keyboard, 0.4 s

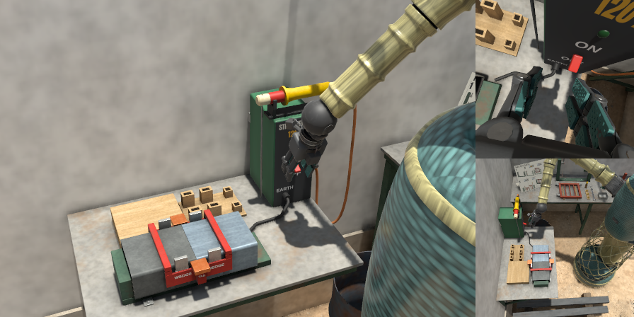R 155 866 1271, -15 91 39, 93 1 36, 48. Base. Camera 1049, -1 55 84, 100 1 0

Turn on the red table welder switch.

> d16 r4 w19
